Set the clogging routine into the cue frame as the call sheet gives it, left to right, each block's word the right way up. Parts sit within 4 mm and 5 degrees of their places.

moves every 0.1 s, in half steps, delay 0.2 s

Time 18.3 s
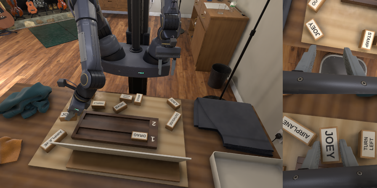C542 R424637363441580490483500599035e447533423 L532617411501592460400500497050e525506485

R530496493498458502500 L517546481494460500500e445516418
R530498493500460502500 L517546483492462498500
R530498493500460502500 L517546483488464496500
R530498493498458500500 L517546483488464496500
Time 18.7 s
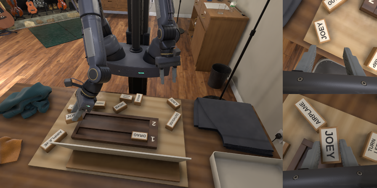C542 R431636361446579470451500587035e449530427 L536628406515590459406500466050e512509469

R530496493498458500500 L514540486490468496500
R530498495500458502500 L512532490492474496500
R530498495500458502500 L508520494494484498500
R528498493498460500500
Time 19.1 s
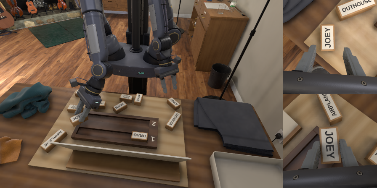C542 R436636359456578457430500572035e450527430 L539636403527587458415500447050e508514453

R528496493498460500500
R530498495498458500500 L498498502500500500500
R530498493498458500500
R530498493498458500500 L500498502
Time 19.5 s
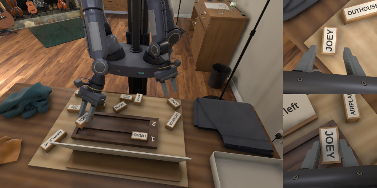C542 R443636358472578444411500545035e450525432 L540638402529586458418500443050e509514450

R530498493500458500500
R530498493500458500500
R528498493500458500500
R528496493498458500500
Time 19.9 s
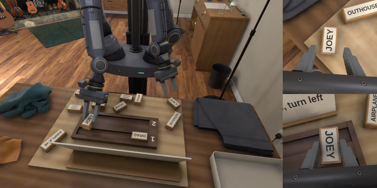C542 R449636356489578438401500517035e445524433 L540638402529586458418500443050e509514451

R530498493498458500500
R530496493498460498500
R530498493500460498500
R530498491500458500500
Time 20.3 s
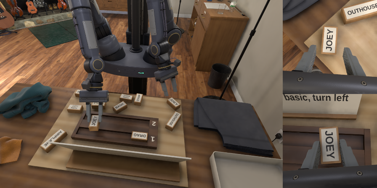C542 R454636354506577437400500491035e433526431 L540638402529586458418500443050e509514451

R530498491500456500500
R530498493500458500500
R530498493502458500500
R532498493502458500500
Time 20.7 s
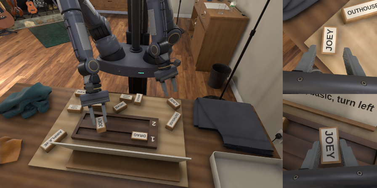C542 R461636352526577442409500459035e424529429 L540638402529586458418500443050e509514451

R530500493502458500500
R528500493500460500500
R530498493500460502500
R532498493502458502500
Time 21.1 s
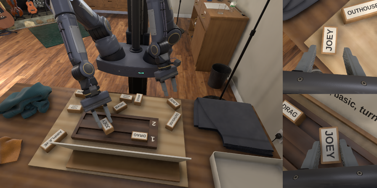C542 R467636350541578453425500434035e420533426 L540638402529586458418500443050e509514451

R532498493502458502500
R530500493502458502500
R530500493500460502500
R530500493500460502500e505536472
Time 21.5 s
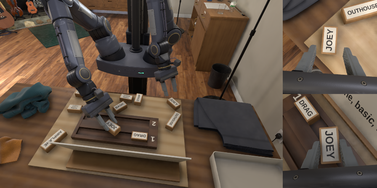C542 R474637349552580469448500415035e420539422 L540638402529586458418500443050e509514451

R530500495500460502500e509538472
R528500495502460504500e517538473
R526498495502464504500
R522498495500472502500
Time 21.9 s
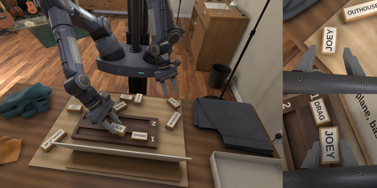C542 R480637347557581485474500403035e422546416 L540638402529586458418500443050e508514451

R514500498500482500500
hold
hold
hold
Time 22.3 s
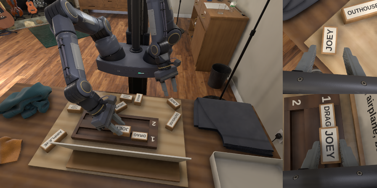C542 R483637346558582494488501401035e425550413 L540638402529586458418500443050e508514451

hold
hold
R502496500
hold
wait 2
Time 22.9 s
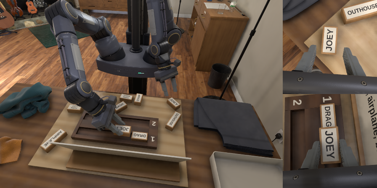C542 R483637346558581493488501401035e425550413 L540638402529586458418500443050e508514451

R502514502
R502528504
R502534504
R502530502498498500500
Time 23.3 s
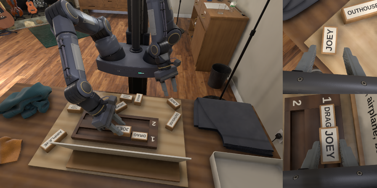C542 R483640346558581494488501401035e425551413 L540638402529586458418500443050e508514451

R504526502
R502518502500500500515
R502510502
R500504502
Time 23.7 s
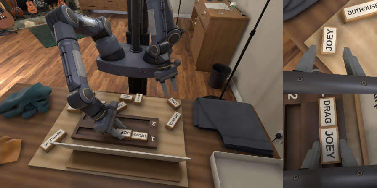C542 R483645346558581494489500401035e425555411 L540638402529586458418500443050e508514451

hold
R500500500
hold
hold
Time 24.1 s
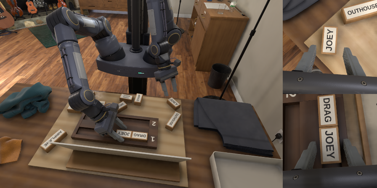C542 R483646346558581494488501401050e425555411 L540638402529586458418500443050e508514451

hold
hold
R512466512498504498500 L528472507e527482523
R523438527498510496500 L556448510e532472553
R541442543498516494500 L568440516500500500500
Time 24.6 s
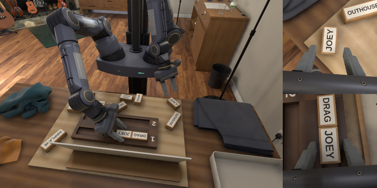C542 R485642347558581492486500401050e425554412 L543634403529586458418500443050e510513453

R548470554498520492500 L562442512e436514562
R554488560498524490500 L560440508e414528547
R564490566496528490500 L566432506e437524534
R576492578496532490500 L580426513e469514521
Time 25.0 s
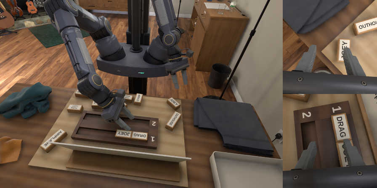C542 R493637356561578484474500403050e425542418 L554624405529586458418500443050e504513465

R579494583496534490500 L586422517e490504510
R579498585496534492500 L586420517e502498500
R577498581496534494500 L586422515e512494492
R575498580498534498500 L586422515e518494487
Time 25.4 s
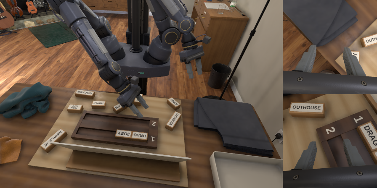C542 R509636373560573467452500412050e428536421 L570608407529586458418500443050e500514469

R577500583500534500500 L586420517e530488489
R575502580502532504500 L580426517e538484493
R575506582506534508500 L570436512
R574506576510532510500 L554452510
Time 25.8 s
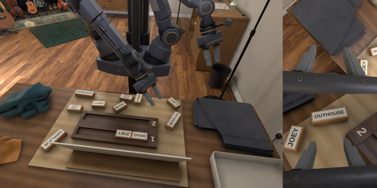C542 R527636391549573453431500428050e447532424 L589591410529586458418500443050e506511467

R566506568512528510500 L530470507
R546506552510522508500
R523502531506512504500
R508500512502504502500
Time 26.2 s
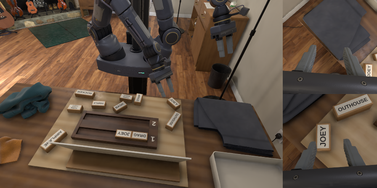C542 R539638403535580451419500442050e470528436 L595586411529586458418500443050e510510466

hold
hold
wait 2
R496498502
hold
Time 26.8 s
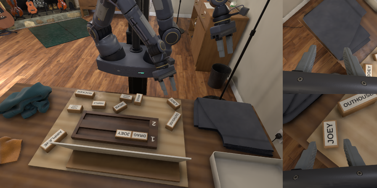C542 R539638404534580451419499442050e472528437 L595586411529586458418500443050e510510466

hold
R498498502
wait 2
R506514492
R517536479500502498500
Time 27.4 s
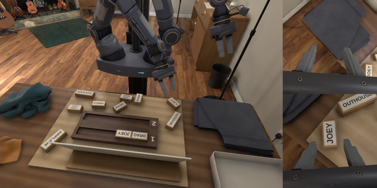C542 R539638404535580451419500442050e472528437 L595586411530586458418500443050e510510466

R521550469
R521550471500500500460
R515534478500500500460
R506516490498500500460
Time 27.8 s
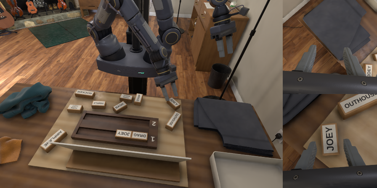C542 R543647398534580451418500443050e477536432 L595586411530586458418500443050e510510466

hold
R498500502500500500463 L496498502
hold
hold
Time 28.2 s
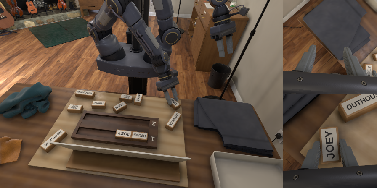C542 R544649397534580450418500443035e478539431 L595586411530586458418500443050e510510466

hold
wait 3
R498474502
R496450500500502500500
R482436489500514498500
